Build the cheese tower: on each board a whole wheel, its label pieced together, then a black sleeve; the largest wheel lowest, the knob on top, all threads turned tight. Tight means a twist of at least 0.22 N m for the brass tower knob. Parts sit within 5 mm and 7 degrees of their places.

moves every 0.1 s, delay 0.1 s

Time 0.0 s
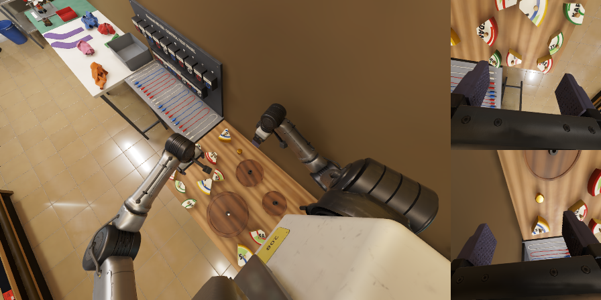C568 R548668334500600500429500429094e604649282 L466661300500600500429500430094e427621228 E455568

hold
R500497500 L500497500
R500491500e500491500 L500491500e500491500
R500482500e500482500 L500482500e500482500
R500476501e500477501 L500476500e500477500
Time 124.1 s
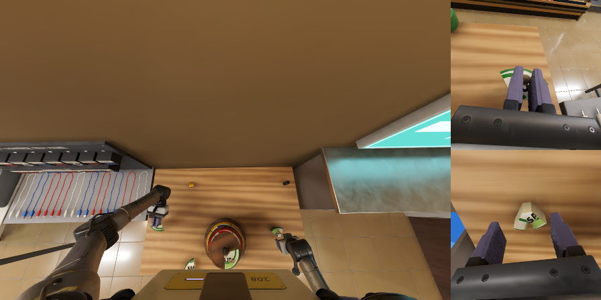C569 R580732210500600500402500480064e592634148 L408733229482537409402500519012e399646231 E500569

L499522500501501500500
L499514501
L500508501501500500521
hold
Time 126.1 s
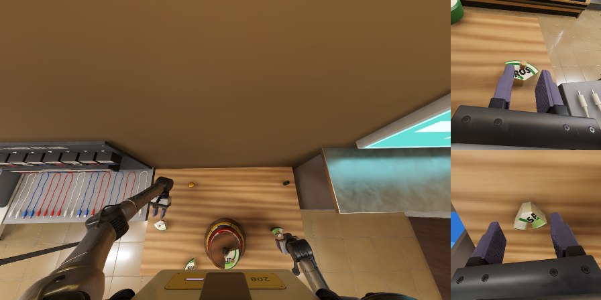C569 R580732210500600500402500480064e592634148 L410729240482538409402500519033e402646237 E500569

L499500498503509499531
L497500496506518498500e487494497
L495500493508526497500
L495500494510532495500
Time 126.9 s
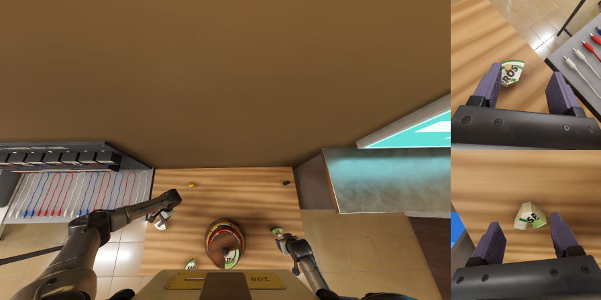C569 R580732210500600500402500480064e592634148 L407730237438559448436500577064e391641233 E500569

L499500494506534489500
L499500495504534488500
L499500495502534488500
L501500495501534488500e484486499
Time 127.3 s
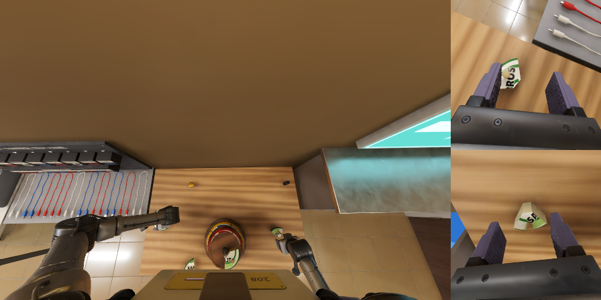C569 R580732210500600500402500480064e592634148 L407730234433574492489500599064e383635230 E500569

L502500494500534487500
L502499494498532488500
L501499494497527490500
L502500495498520493500
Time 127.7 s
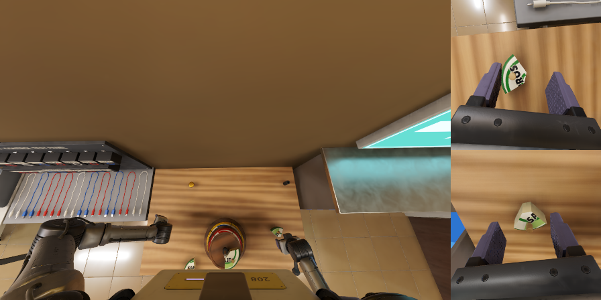C569 R580731210500600500402500480064e592633148 L408729232448584516531501595064e378630229 E500569

L501500497499511496500
hold
hold
hold
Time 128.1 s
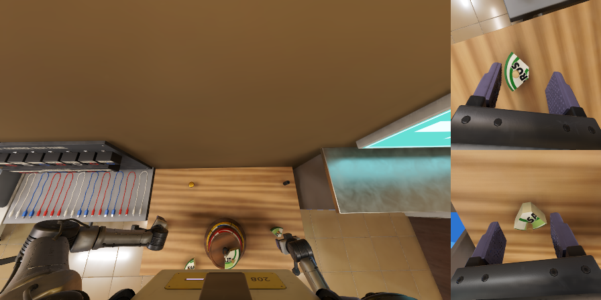C569 R580731210500600500402500480064e592634148 L408729231455587522544500590064e375628228 E500569

L499510496500501500467
L498520491500502500500
L498523491500502500500
L497520496
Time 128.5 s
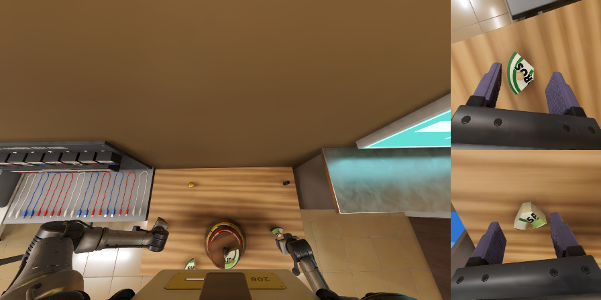C569 R580731209500600500402500480064e592633148 L407736228456587523546500589064e378631227 E500569

L495517500500501500500
L495515501500501500460e508506503
L496509501500500500460
L499503502500500500463
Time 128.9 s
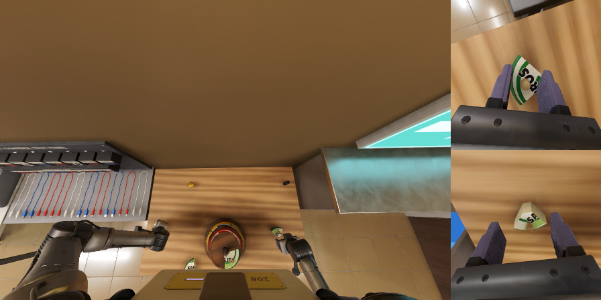C569 R580732210500600500402500480064e592634148 L405742228456587524547500588028e381634228 E500569

hold
hold
hold
L500497500
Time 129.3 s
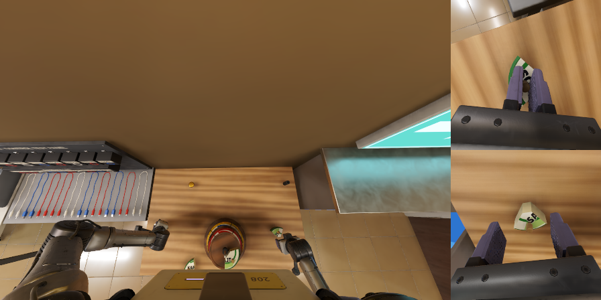C569 R580732210500600500402500480064e592634148 L405742228456587524547500588012e381634228 E500569

L500484500
L500469500500499500500
L503453501500497500500
L509444501500493500500
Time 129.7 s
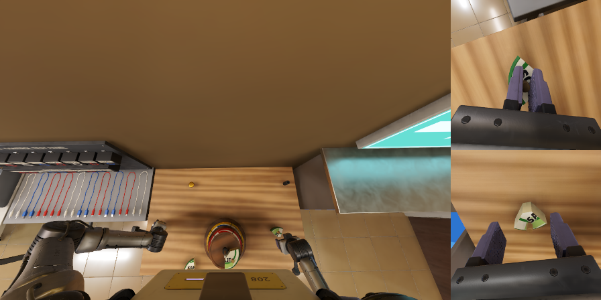C569 R580732210500600500402500480064e592634148 L406733228456587523546500589012e377630227 E500569

L525449503500482500500
L541460504500470500500e507506509
L551471505500463501500e520519512
L554476506500461501500
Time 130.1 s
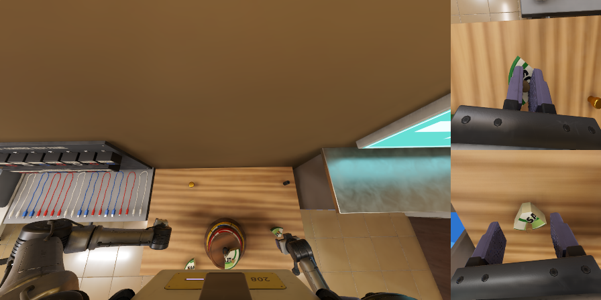C569 R580731210500600500402500480064e592633148 L418713229451587508516500599012e373625228 E500569

L555479505500461500500
L555479504500461500500
L555478504500461500500
L555479505500461500500e530523503
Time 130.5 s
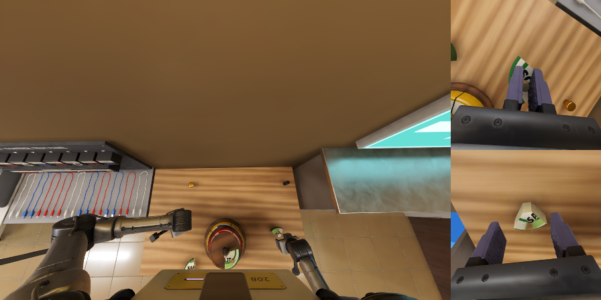C569 R580732210500600500402500480064e592634148 L444702232456587476452500588012e387639231 E500569

L555479506500461500500e529516515
L555479507500461500500e527508527
L556478507500461500500e525502534
L556479507500461500500e524500532
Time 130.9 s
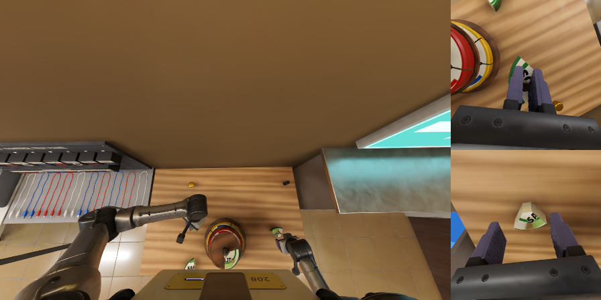C569 R580732210500600500402500480064e592634148 L465694234473586458416500554012e397643237 E500569

L557479507500461499500e524505518
L557479507500461499500e526512502
L556480504500461500500
L554482500501461500500
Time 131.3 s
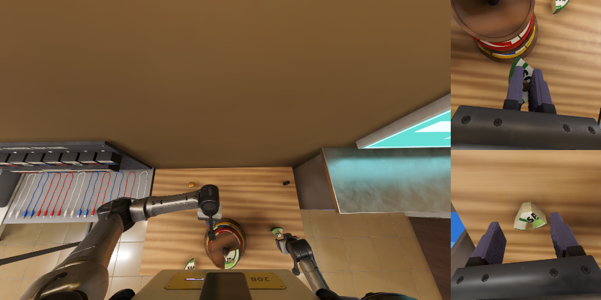C569 R580732210500600500402500480064e592634148 L492684237503586450400499492012e411647243 E500569

L550487488501460500500
L544493475500461500500
L535499467500466500500
L525502465501472500500
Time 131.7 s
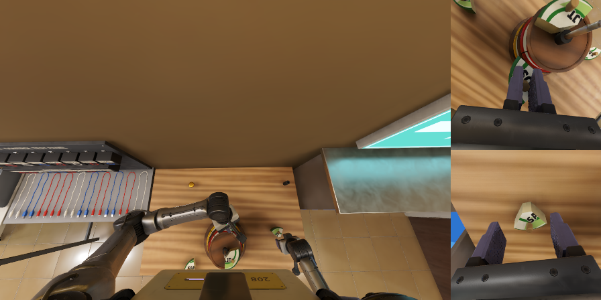C569 R580732210500600500402500480064e592634148 L510680230527587458416499445012e418654234 E500569

L509505468501482499500
L496507473500491499500
L493505485
hold
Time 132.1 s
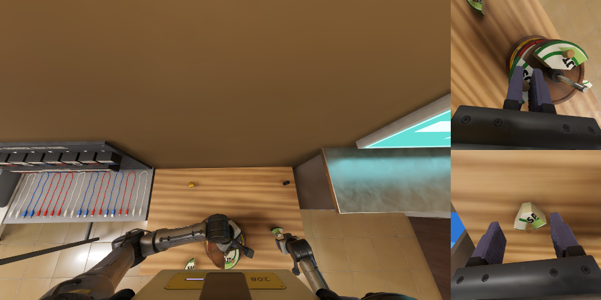C569 R580732209500600500402500480064e592634148 L513682217536586465431500427012e417657216 E500569

hold
hold
R497508512500500500467 L496505494
R495516523 L493509489
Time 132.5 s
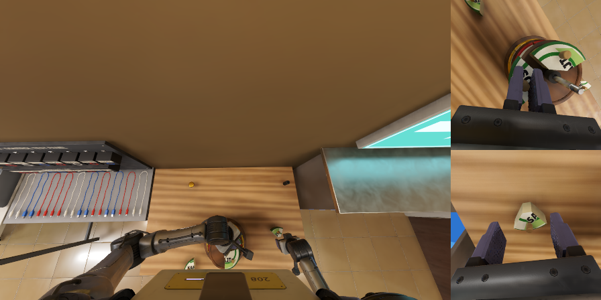C569 R580732210500600500402500480064e592634148 L513682217536586465431500428012e417657216 E500569

R494520525 L492510490
R496520517 L495508493
R499520510 L498507496e496498500
R499518504500499500460 L499507498500500500515
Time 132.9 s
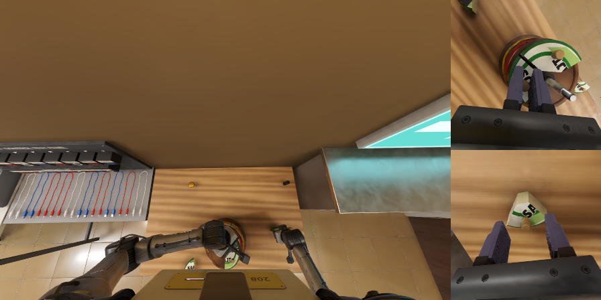C569 R578740219500600500402500480046e590641156 L510686213536586465431500428012e414656212 E500569

R500511501500500500460 L500505500
R500504500500500500467
hold
hold
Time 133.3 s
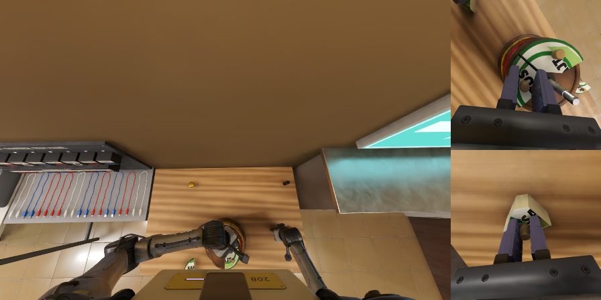C569 R578745219500600500402500479012e588644160 L510688213536587465431500428027e413656213 E500569

hold
L501497501
L504487504
L509476506500500500537
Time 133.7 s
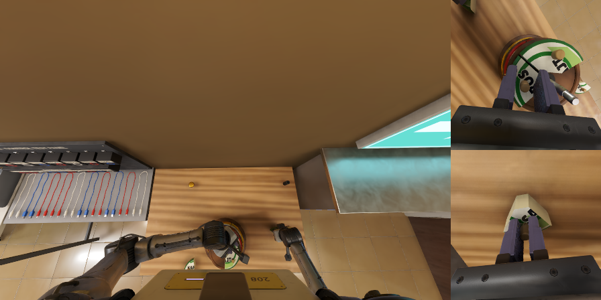C569 R577745219500600500402500479012e588644160 L510686214536586465431500428027e414656213 E500569

L523476504
R501497500 L539482499500501500500
R501484499 L554491493e557511506
R501470499 L560497485500501500500e561508502
